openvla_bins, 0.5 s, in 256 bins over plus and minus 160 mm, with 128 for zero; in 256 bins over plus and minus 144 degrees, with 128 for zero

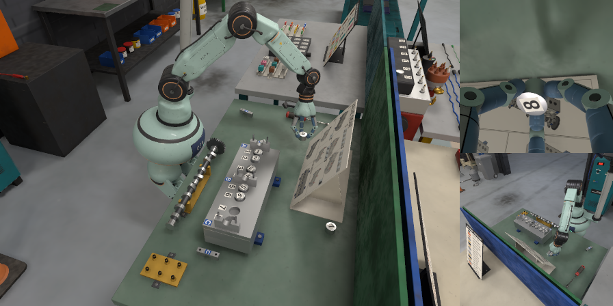R 316 -84 1368, 1 90 44, 90 -20 40, 29, tips 0 -22 147, 16 9 146, -23 14 146. Base. Camera 945, -2 -75 -66

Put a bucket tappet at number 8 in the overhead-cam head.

87 159 49 128 130 130 25 128 128 128 128 128 128 128 128 128 128 128 128
